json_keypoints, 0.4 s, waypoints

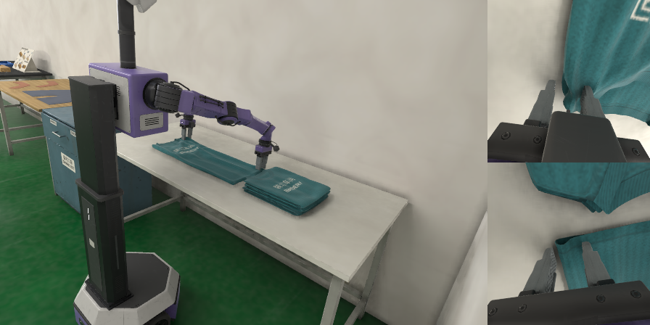R 638 -303 28, -9 -1 -100, -100 -4 9, 40. L 618 305 27, -9 -1 -100, -100 -3 9, 40. Base. Camera -655 -1222 696, 72 58 -38, 65 -75 9
{"right": {"points": [648.9, -301.9, 147.5, 667.9, -301.5, 25.3, 608.2, -303.9, 30.8]}, "left": {"points": [629.1, 305.6, 146.9, 588.4, 304.0, 30.2, 648.1, 306.0, 24.7]}, "base": [0.0, 0.0, 0.000]}

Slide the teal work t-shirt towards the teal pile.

{"right": {"points": [650.9, -302.2, 160.4, 678.3, -301.3, 37.9, 604.6, -304.3, 43.7]}, "left": {"points": [631.5, 305.0, 160.0, 585.2, 303.4, 43.3, 658.8, 305.9, 37.4]}, "base": [0.0, 0.0, 0.001]}
